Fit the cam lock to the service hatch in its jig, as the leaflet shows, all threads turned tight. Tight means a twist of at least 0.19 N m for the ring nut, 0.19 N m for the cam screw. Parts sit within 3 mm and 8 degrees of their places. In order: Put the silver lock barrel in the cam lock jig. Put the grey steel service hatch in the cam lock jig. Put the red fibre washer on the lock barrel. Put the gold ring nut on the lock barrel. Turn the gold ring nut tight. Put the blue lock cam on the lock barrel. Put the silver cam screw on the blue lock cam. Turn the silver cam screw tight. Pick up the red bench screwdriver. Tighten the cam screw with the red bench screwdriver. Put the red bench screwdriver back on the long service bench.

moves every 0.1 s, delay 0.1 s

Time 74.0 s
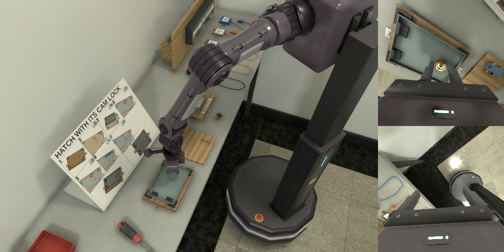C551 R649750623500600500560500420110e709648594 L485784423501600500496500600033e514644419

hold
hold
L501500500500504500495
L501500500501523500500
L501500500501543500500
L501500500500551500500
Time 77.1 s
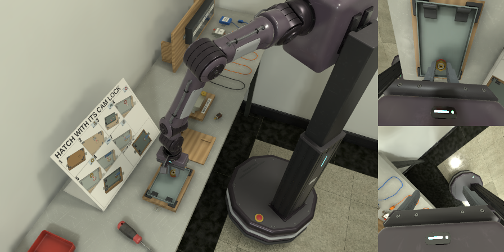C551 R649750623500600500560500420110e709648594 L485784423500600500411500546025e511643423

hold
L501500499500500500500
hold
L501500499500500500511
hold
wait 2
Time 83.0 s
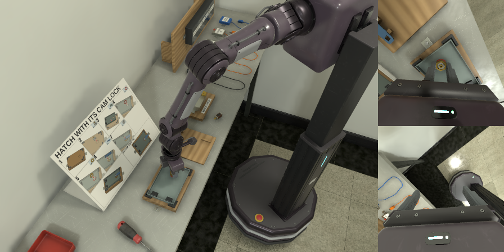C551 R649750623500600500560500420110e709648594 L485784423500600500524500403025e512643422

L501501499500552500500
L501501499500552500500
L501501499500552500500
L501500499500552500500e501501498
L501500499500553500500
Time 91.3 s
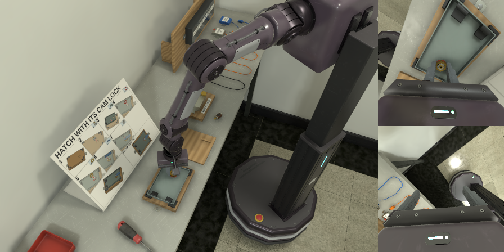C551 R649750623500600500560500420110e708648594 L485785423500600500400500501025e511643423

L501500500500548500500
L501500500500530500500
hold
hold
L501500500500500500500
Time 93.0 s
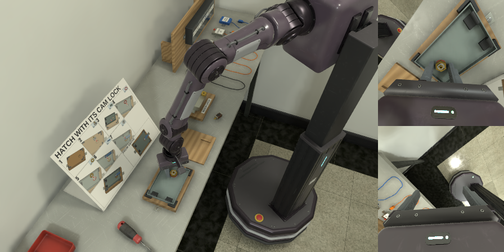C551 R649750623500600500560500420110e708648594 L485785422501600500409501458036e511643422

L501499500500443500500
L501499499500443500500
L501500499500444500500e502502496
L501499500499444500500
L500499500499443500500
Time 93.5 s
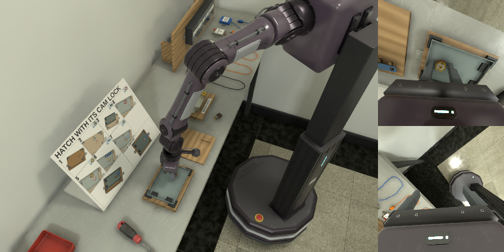C551 R649750623500600500560500420110e708648594 L485785422501600501495501400036e512644422

L502500499500443500500
L501500500500444500500
L501499500500444500500
L501499500499443500500
L501499499499443500500
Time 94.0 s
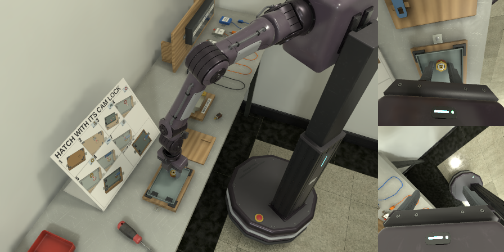C551 R649750623500600500560500420110e708648594 L485785423501600500591500459036e512644421

L501499500500444500500
L501499500500444500500
L501500499500443500500e502502496
L501500499500443500500
L501499500500444500500
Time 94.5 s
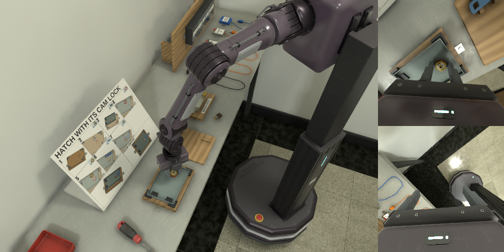C551 R649750623500600500560500420110e708648594 L485785423501600500584499554036e513644420

L502499499499443500500
L501499500500447500500
L501499500500468500500
L501499499500489500500
hold
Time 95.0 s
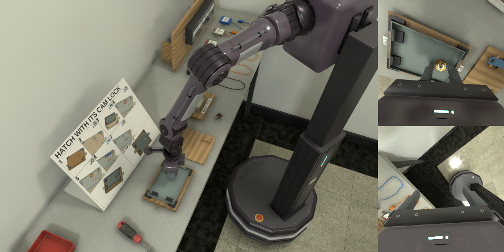C551 R649750623500600500560500420110e708648594 L485785423501600500508500600036e513645419

hold
L501500499500500500464
hold
hold
hold
hold
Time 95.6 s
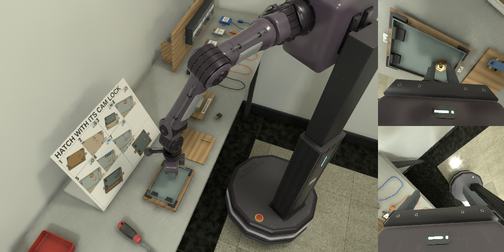C551 R649750623500600500560500420110e708648594 L485785423501600500506500600026e513645419

hold
L501499500500504500500
L501499500500525500500
L501500500500546500500
L501500500501555500500
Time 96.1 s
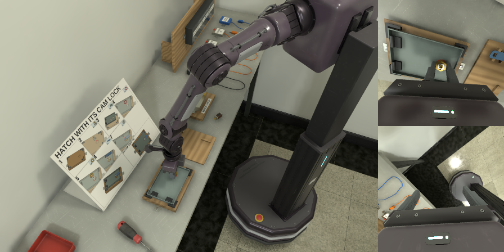C551 R649750623500600500560500420110e708648594 L485785423501600500532500595025e513645420

L501500500501554500500
L501500500500541501500
L501500500500526501500
L501500500500520500500
L501500500500519500500
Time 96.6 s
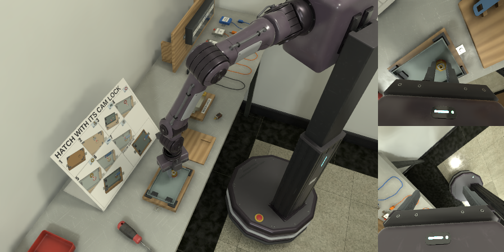C551 R649750623500600500560500420110e708648594 L485785423500600500589500546025e512644421

L501500500501518500500
L501500500501521500500
L501500500500535500500
L501500500500549500500e500501499
L501500500501555500500
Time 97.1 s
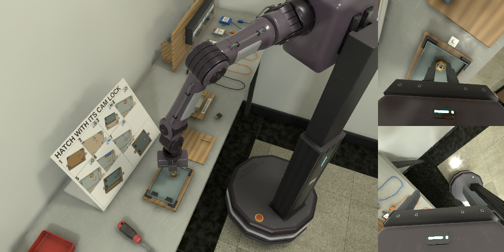C551 R649750623500600500560500420110e708648594 L485785423500600500600499494025e512644421

L501500500501556500500
L501500500500557500500
L501500500500557500500
L501500500501556500500
L501500500501556500500
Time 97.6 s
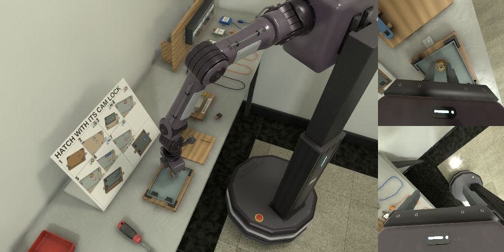C551 R649750623500600500560500420110e708648594 L485785423500600500532500405025e512644422

L501500500500557500500
L501500500500557500500
L501500500501556500500
L501500500501554500500
L501500500500541500500
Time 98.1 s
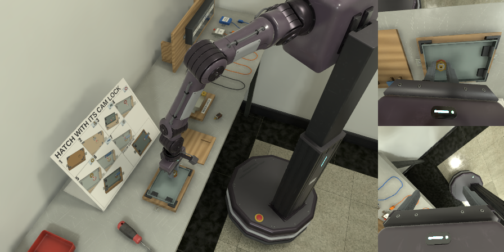C551 R649750623500600500560500420110e708648594 L485785423500600500439501421025e511644422

L501500500500526500500
L501500499500520500500
L501500499500519500500
L501500499500518500500
L501500499500521500500e501501498
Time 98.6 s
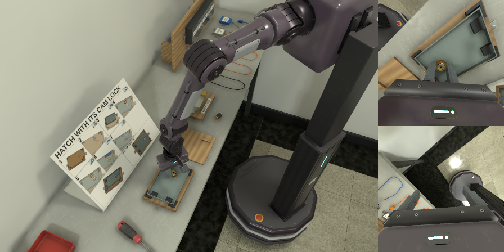C551 R649750623500600500560500420110e708648594 L485785423500600500409500459025e511644423

L501500499500535500500
L501500499500549500500
L501500499500555500500
L501500499500552500500
L501500499500533500500
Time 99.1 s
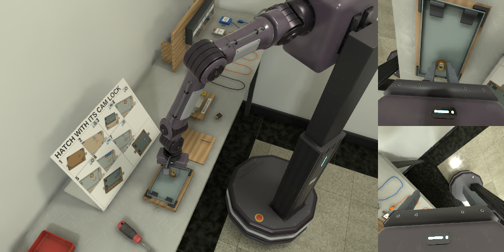C551 R649750623500600500560500420110e708648594 L485785423500600501407500538025e511644423

hold
hold
hold
L501500500500500500511
hold
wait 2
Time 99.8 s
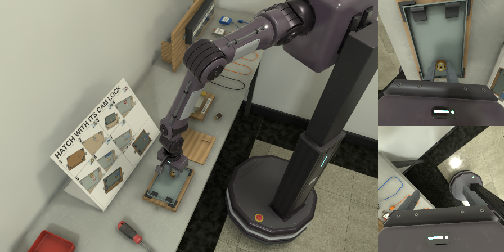C551 R649750623500600500560500420110e708648594 L485785423500600501416500555026e511644423

L500499499
hold
L501499499500487500500
L501499500500464500500
L501499500499449500500
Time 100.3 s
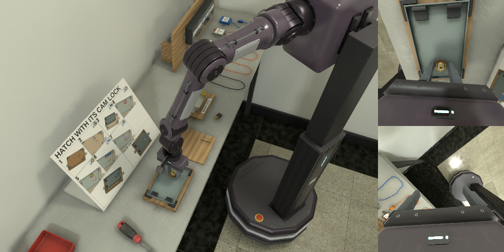C551 R649750623500600500560500420110e708648594 L485785423501600501409500541036e511644423

L501499499499444500500
L501499499500443500500
L501499499500443500500
L501499500500443500500e502502496
L501500500500443500500
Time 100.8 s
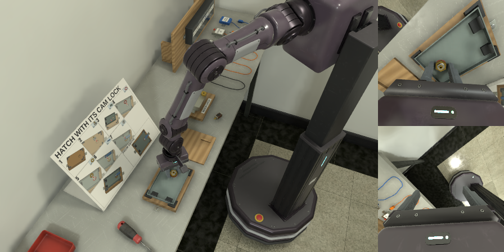C551 R649750623500600500560500420110e708648594 L485785423501600500421501439036e511644422

L501500500500444500500
L502500499499444500500
L501499500499443500500
L501499500500443500500
L501499500500443500500
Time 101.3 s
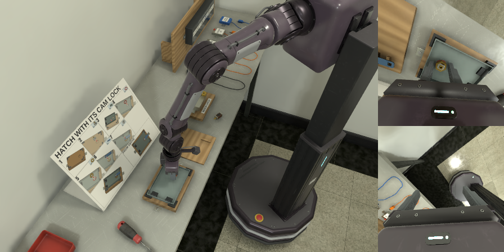C551 R649750623500600500560500420110e708648594 L485785423501600500507500400036e512644422

L501499499499443500500
L501499499499444500500
L501500500500444500500
L501500500500443500500e502501496
L501499500500443500500
